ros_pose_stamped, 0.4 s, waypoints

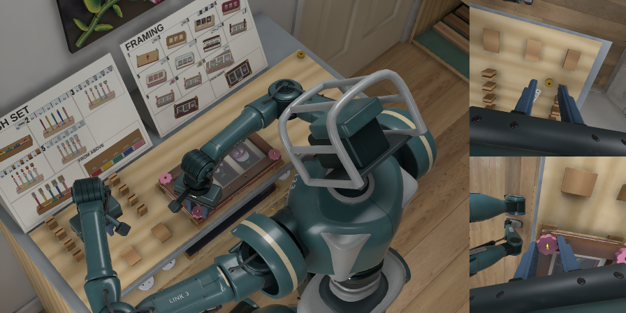R 331 159 62, 0 1 -100, 92 40 0, 32. L 398 402 130, 0 0 -100, 0 100 0, 35. Base. Camera -326 693 1588, 39 -39 -83, -67 -74 3
right_pose: {position: {x: 0.3310, y: 0.1588, z: 0.0615}, orientation: {x: -0.550, y: -0.835, z: -0.001, w: 0.003}}
right_gripper: {position: 0.0320}
left_pose: {position: {x: 0.3979, y: 0.4025, z: 0.1305}, orientation: {x: -0.001, y: 1.000, z: -0.002, w: 0.002}}
left_gripper: {position: 0.0351}
base: {forward: 0.0000, left: 0.0000, turn_left: 0.000}

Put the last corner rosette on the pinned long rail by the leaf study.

right_pose: {position: {x: 0.3310, y: 0.1588, z: 0.0618}, orientation: {x: -0.552, y: -0.834, z: -0.003, w: 0.001}}
right_gripper: {position: 0.0473}
left_pose: {position: {x: 0.3982, y: 0.4027, z: 0.1303}, orientation: {x: -0.001, y: 1.000, z: -0.002, w: 0.005}}
base: {forward: 0.0000, left: 0.0001, turn_left: 0.000}
